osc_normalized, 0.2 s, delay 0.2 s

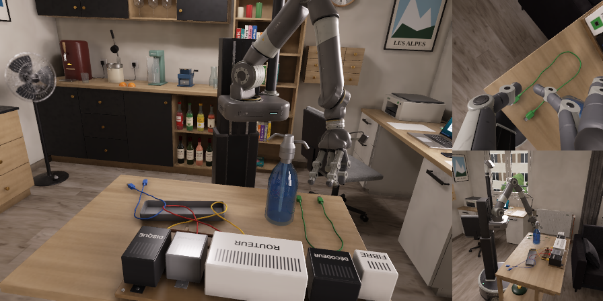R 512 210 926, 34 4 -94, 50 -86 14, 22, tips 0 -24 176, 30 123 159, 0 22 178, -30 125 157. Base. Camera 1277 -367 1354, -91 21 -36, 21 98 4

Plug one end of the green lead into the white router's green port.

[-0.191, -0.133, -0.082, 0.032, 0.206, -0.363, 0.70, 0.000, 0.000, 0.000, 0.000, 0.000, 0.000, 0.000, 0.000, 0.000, 0.000, 0.000, 0.000, 0.000, 0.000, 0.000]
